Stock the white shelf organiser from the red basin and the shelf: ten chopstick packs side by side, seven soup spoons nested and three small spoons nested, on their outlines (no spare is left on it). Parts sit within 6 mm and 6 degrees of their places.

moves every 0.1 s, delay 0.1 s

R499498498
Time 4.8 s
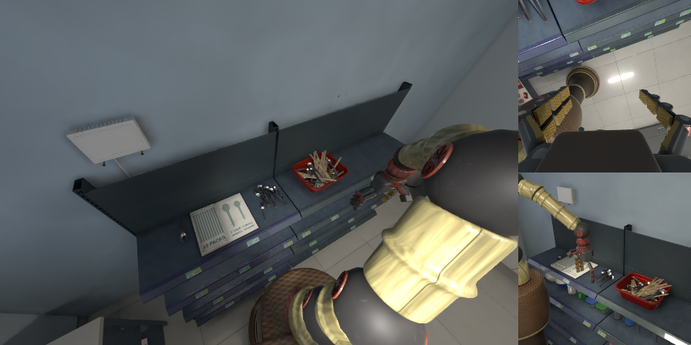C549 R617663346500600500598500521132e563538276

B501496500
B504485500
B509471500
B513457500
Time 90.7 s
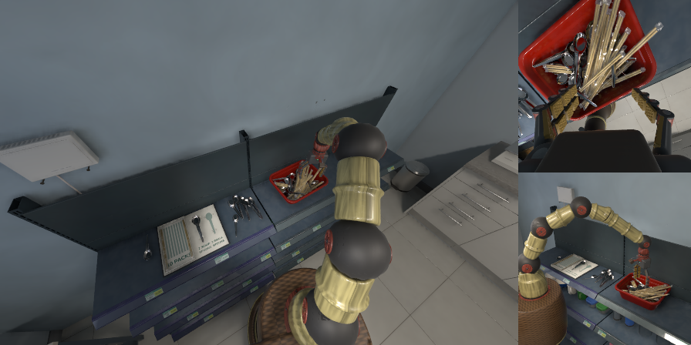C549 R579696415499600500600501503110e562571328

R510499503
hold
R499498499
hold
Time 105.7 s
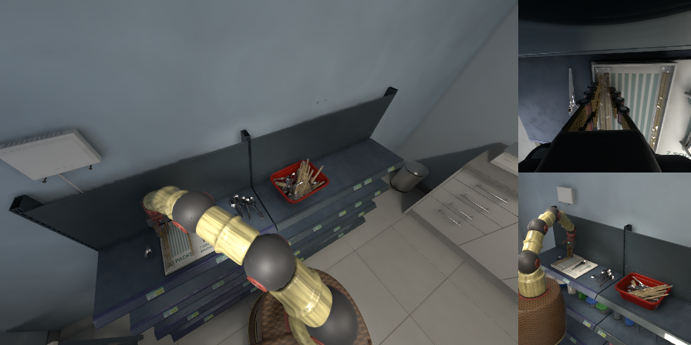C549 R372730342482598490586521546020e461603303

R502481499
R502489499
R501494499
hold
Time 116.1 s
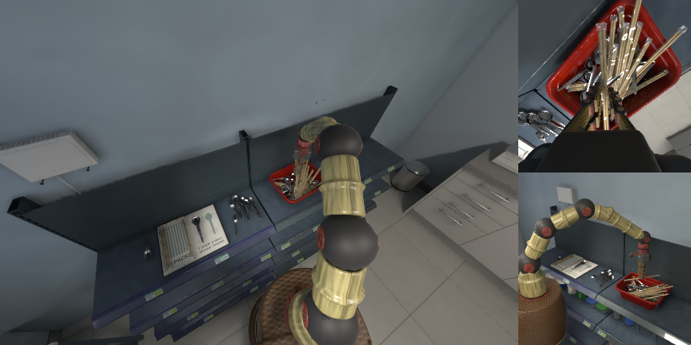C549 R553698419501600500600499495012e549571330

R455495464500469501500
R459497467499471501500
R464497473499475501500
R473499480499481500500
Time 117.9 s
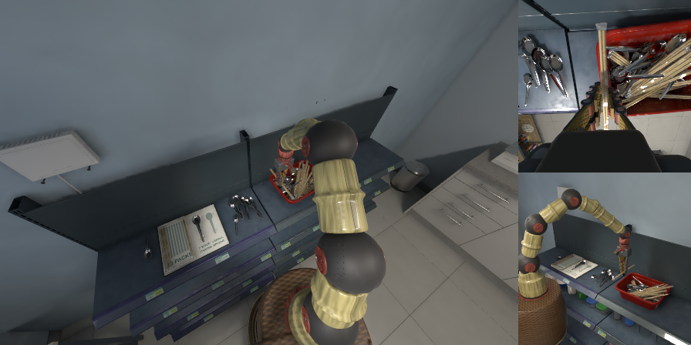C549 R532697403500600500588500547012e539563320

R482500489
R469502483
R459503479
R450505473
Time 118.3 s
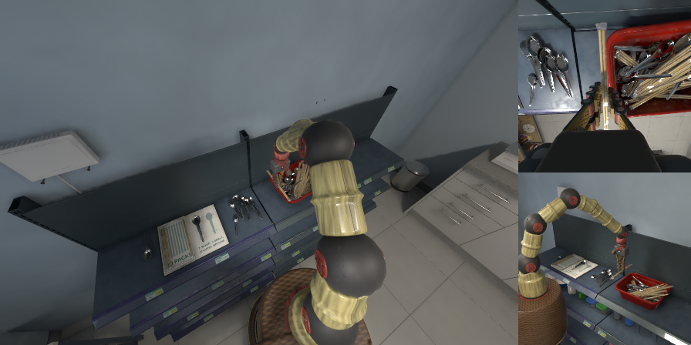C549 R522698398500600500588500547012e533561317

R444506470
R441506469
R441506469499500501500
R442506469
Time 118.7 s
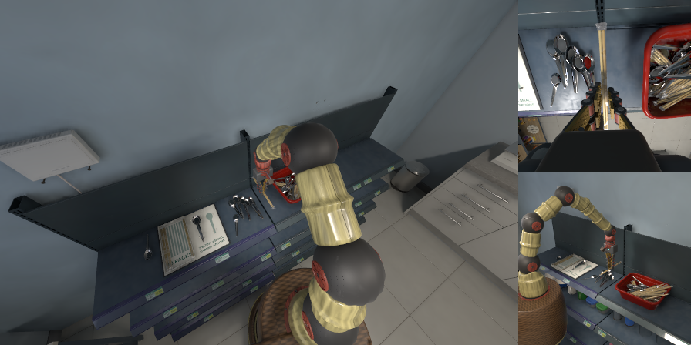C549 R499701387501600500588499547012e523560312

R442506469
R442505469
R441506469
R441506469
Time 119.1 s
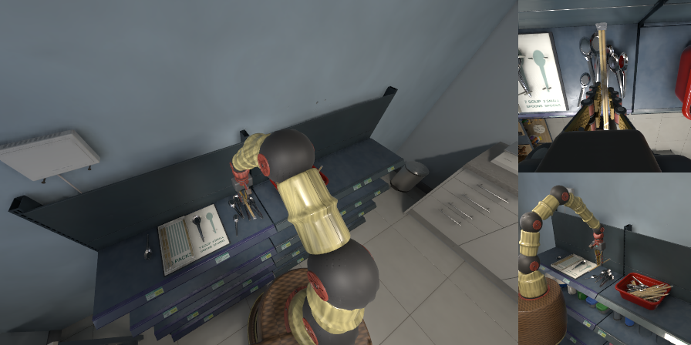C549 R475704374501600500588499547012e511562308

R441506469
R441506469
R441506469
R442506469
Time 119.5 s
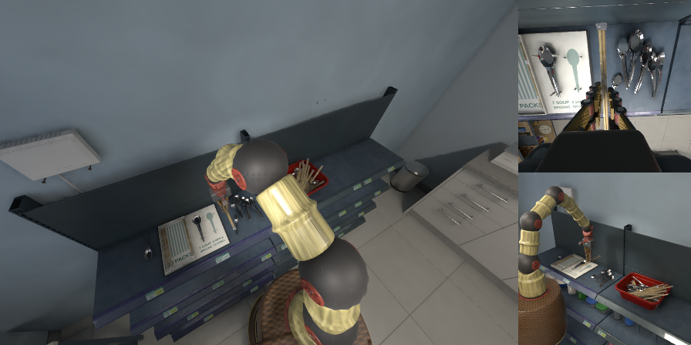C549 R450707361501600500588499547012e498565304

R441506469
R441506469
R441505469
R441505469
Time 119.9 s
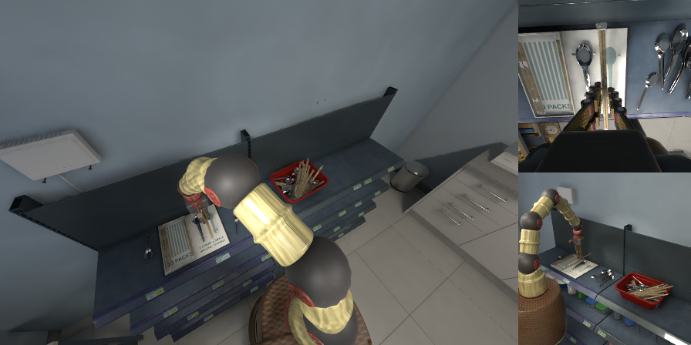C549 R425710348501600500588499547012e484571299

R441506469
R442506470
R444506471
R450505474
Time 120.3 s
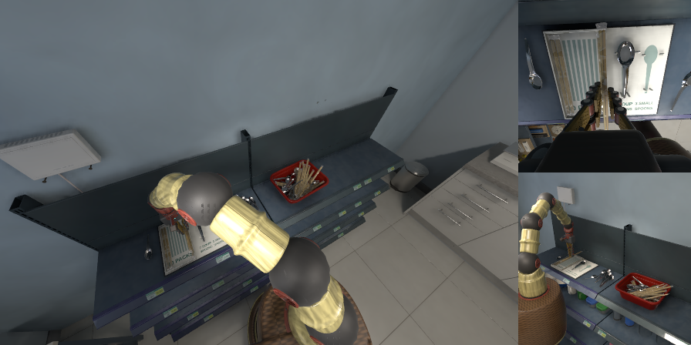C549 R401714336501600500588499547012e471580294

R459506478
R471509484
R483513490
R492515495
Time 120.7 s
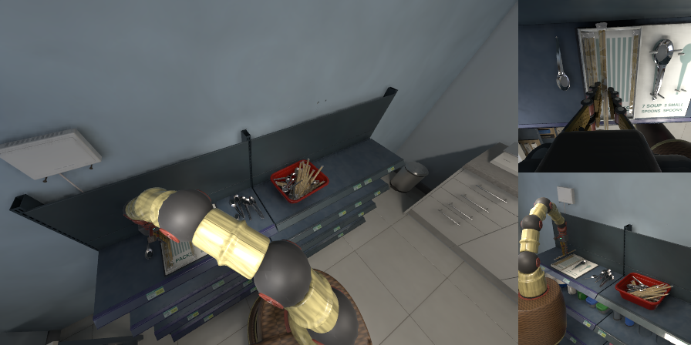C549 R385718328501600499588499547012e463588291

R497514498
R500509499
hold
hold
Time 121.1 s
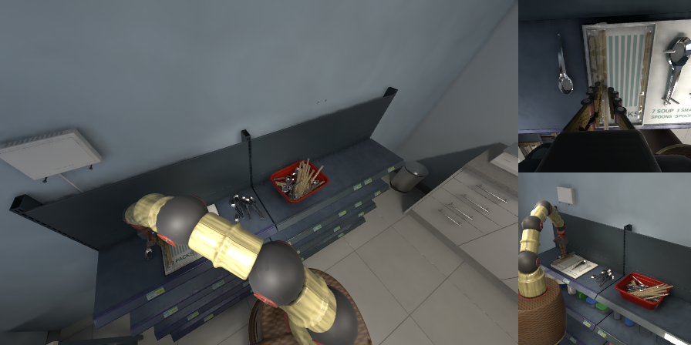C549 R383723327500600499588500547012e462592291

hold
hold
R502498500
hold
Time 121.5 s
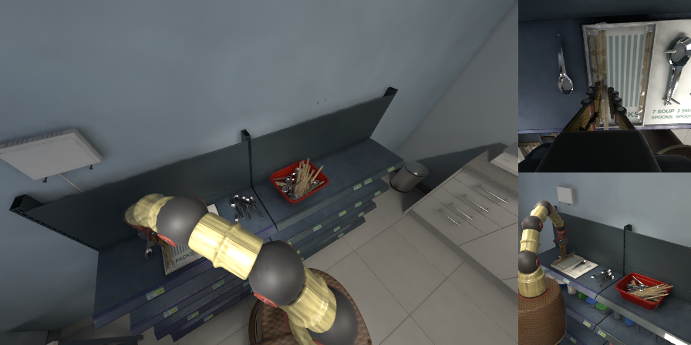C549 R383723327500600499588500547012e461592292

R503497500
hold
hold
hold
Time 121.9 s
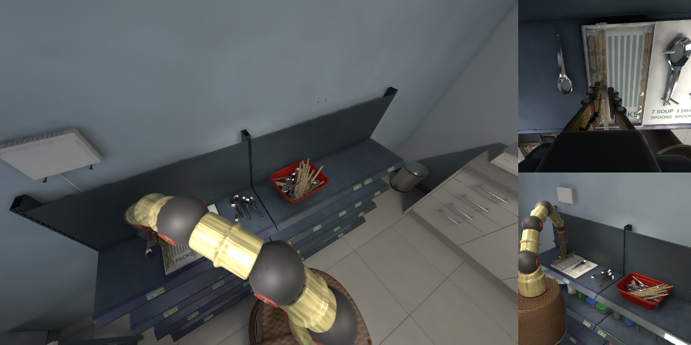C549 R384723327500600499588500547012e462591292

R502499500499500503500
R503501500497500505500
R505502501496499508500
R506502501495499511500
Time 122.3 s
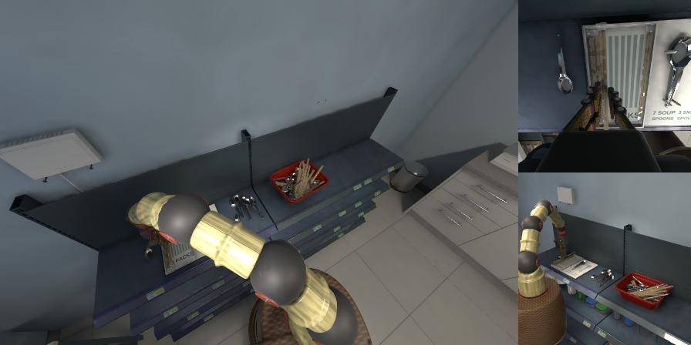C549 R384724328496600497588505547012e464590293

R506504500495500511500
R504505501496500509500
R503511500
R502515499499500502500
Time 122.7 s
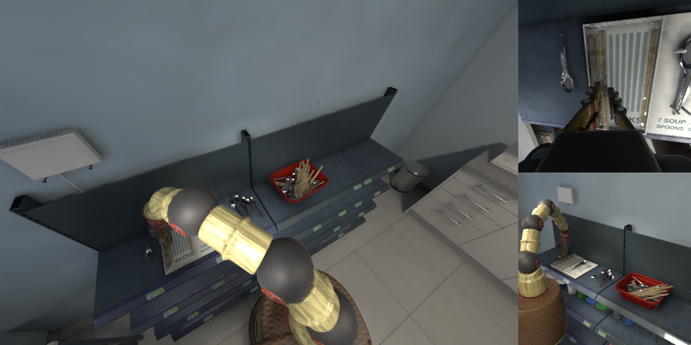C549 R385726328482598490586520547012e467589296

R501514498
R501508499500500500510
R502502499500500500508
hold
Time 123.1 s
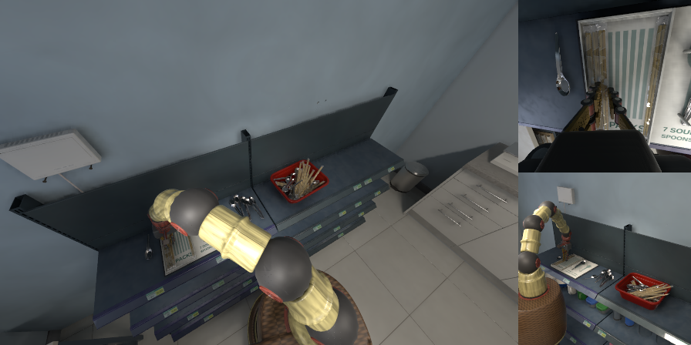C549 R386732328482598490586521547012e467592297

hold
hold
R501499499
hold
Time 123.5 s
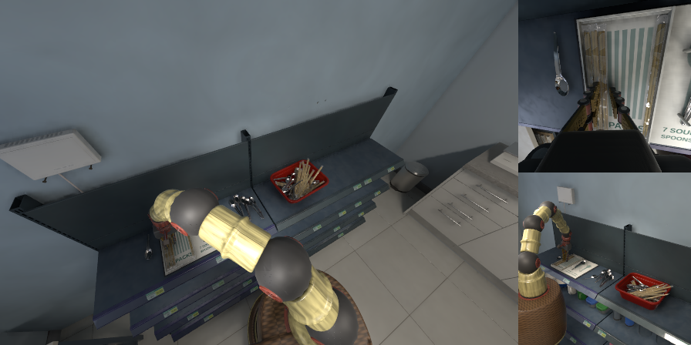C549 R386732328482598490586521547021e466593297

R500498498
R498497497
R497497497
R497497497
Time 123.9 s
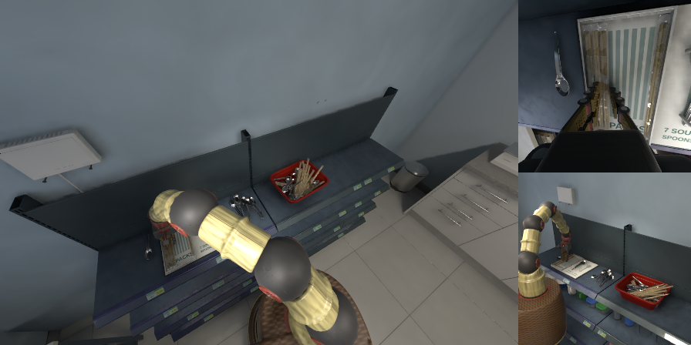C549 R385732327482598490586521547021e466593297

R499490498
R501483499
R501479500
R502482499
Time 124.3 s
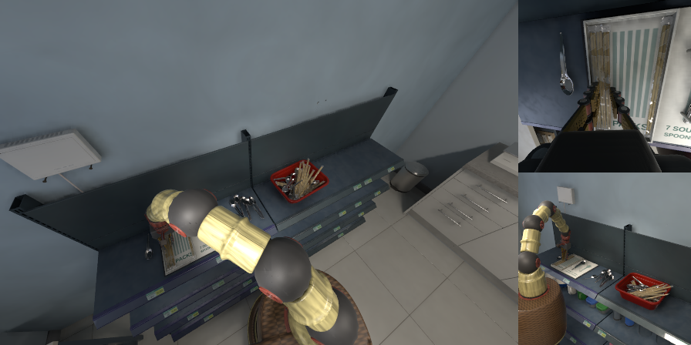C549 R384728327482598490586521547021e467590296

R501488499
hold
hold
hold
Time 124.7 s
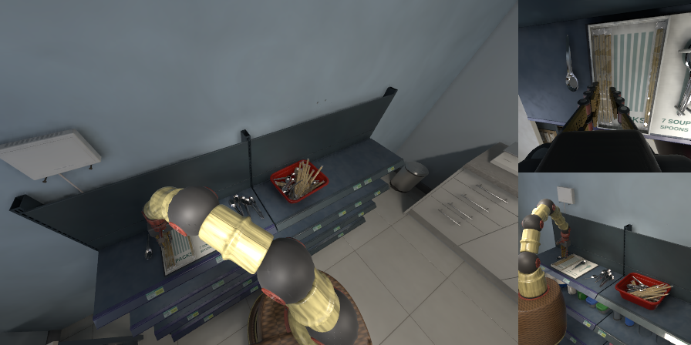C549 R384725327482598490586521547021e467588296

R504488500
R509478503500500500540
R522474511501500500540
R537478518501500499540
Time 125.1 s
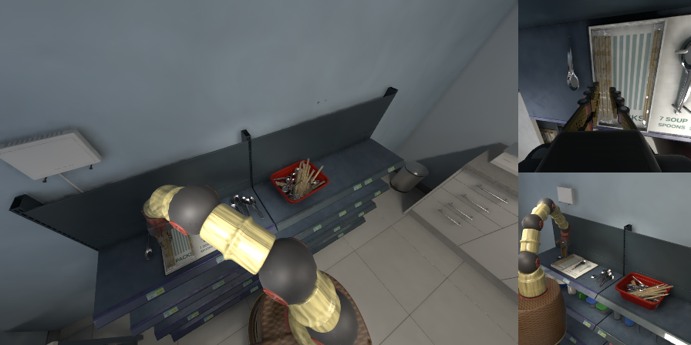C549 R386720328482598490586521547021e472583295

R551483526501500498540
R558487532501500498540
R562491534501500497540
R562491533501500497540
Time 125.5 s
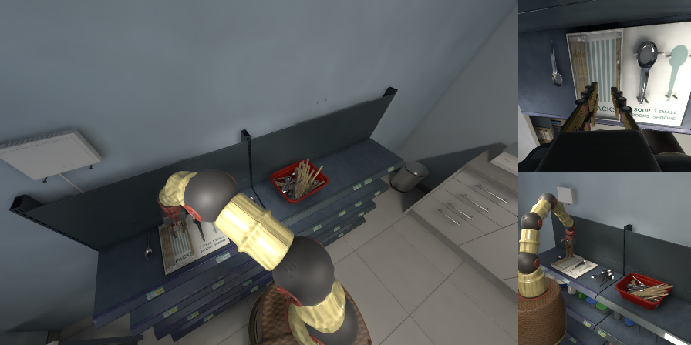C549 R406714340483598492586519547035e483574300

R562491533501500497540
R562490533501500497540
R563490533501500497540
R562490533502500497540
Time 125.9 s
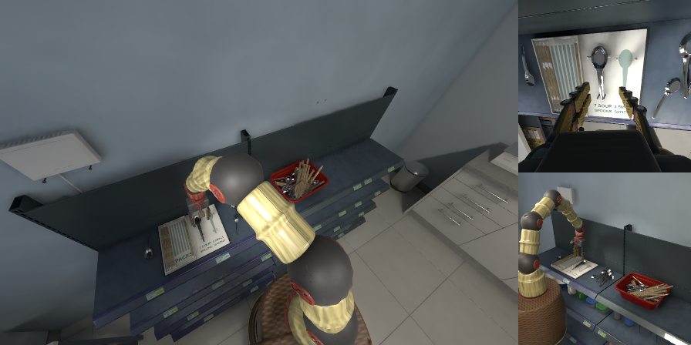C549 R432711354486599492587516547070e496568305

R563491534502500497536
R563490534501500497500
R563491534501500497500
R562490534502500497500
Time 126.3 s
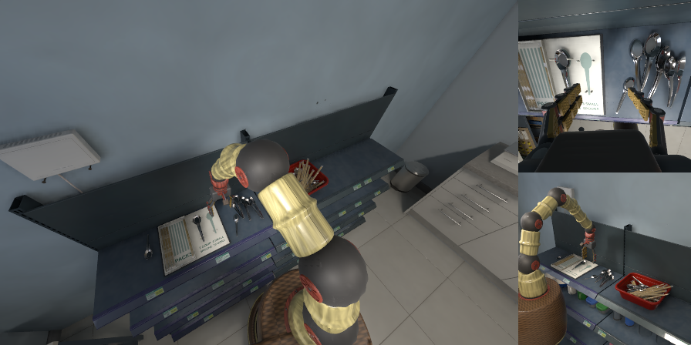C549 R457707368489599494587513547105e509565310

R562491533502501497500
R563490533501501497500
R563490534501500497500
R563490535502500497500
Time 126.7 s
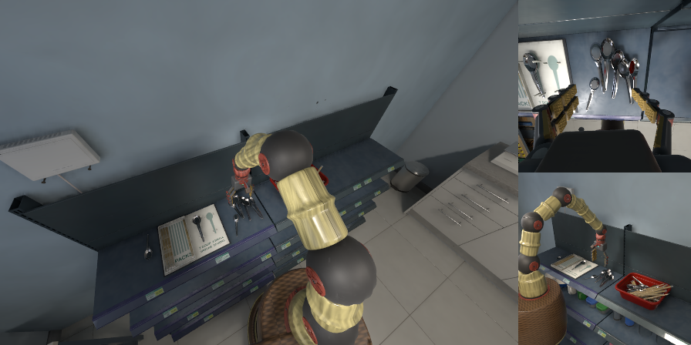C549 R482704382491600495588510547111e520563315

R563491534502500497500
R563491533501500497500
R563491534501500496500
R563492535502500496500
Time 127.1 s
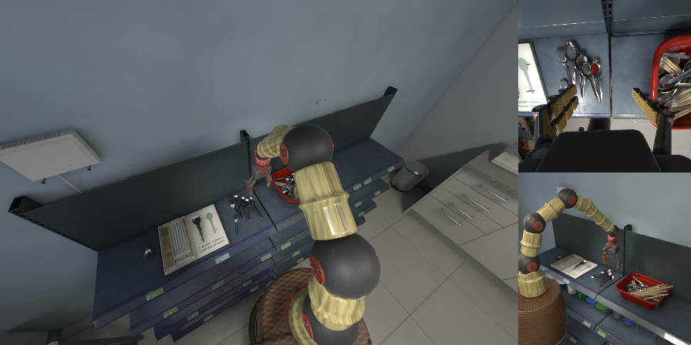C549 R507701396494600497588507547111e531565320

R563494534502500497500
R563497533502500497500
R563499535
R563500534
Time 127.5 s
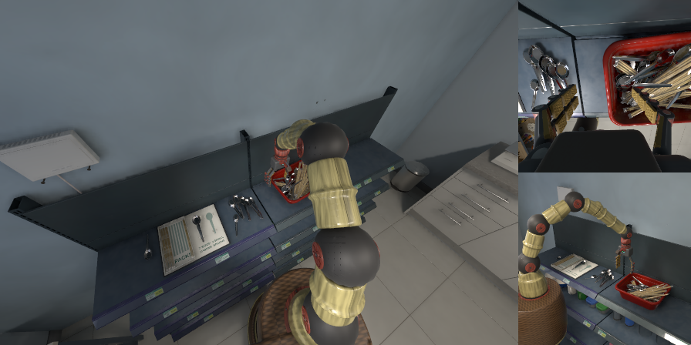C549 R533699411498600499588503548111e542569327

R563501534501501498500
R561501533
R553501529
R545501524
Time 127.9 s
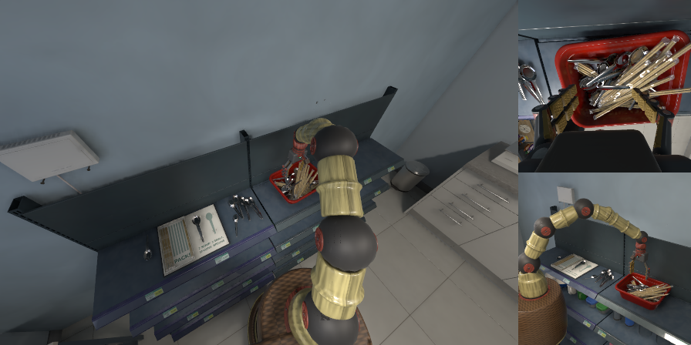C549 R558700425499600499588502547111e553578336

R532500517
R521499510
R510498505
R502498500501500499500
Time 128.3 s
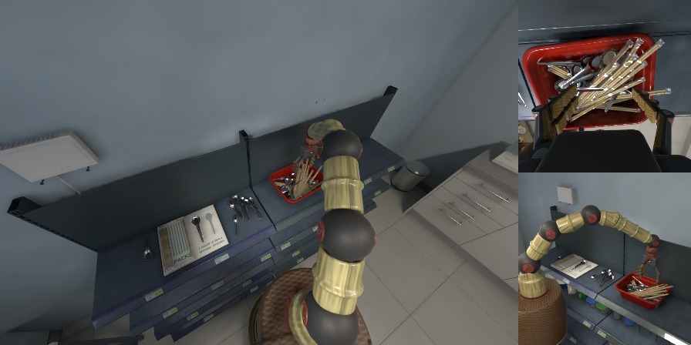C549 R570701432499600499588501547111e558583339

hold
hold
hold
hold
